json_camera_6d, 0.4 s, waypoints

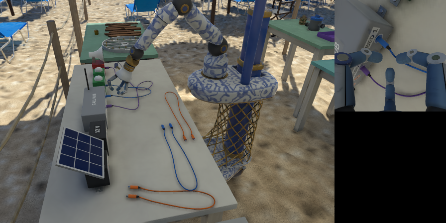R -286 -111 1385, -50 79 36, 82 31 48, 28, tips 0 -24 133, 18 10 131, -18 10 132. Base. Camera 735, 1 -84 -54
{"arm": {"position": [-0.286, -0.111, 1.385], "rotation": [-0.263, -0.533, 0.804, 0.822, 0.312, 0.476], "gripper": 0.028, "thumb": [0.000, -0.024, 0.133], "index": [0.018, 0.010, 0.131], "middle": [-0.018, 0.010, 0.132]}, "base": [0.000, 0.000, 0.000]}

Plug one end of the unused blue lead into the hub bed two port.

{"arm": {"position": [-0.234, -0.103, 1.342], "rotation": [-0.830, -0.319, 0.457, 0.480, 0.008, 0.877], "gripper": 0.026, "thumb": [0.000, -0.021, 0.133], "index": [0.018, 0.010, 0.133], "middle": [-0.018, 0.010, 0.132]}, "base": [0.000, 0.000, 0.000]}
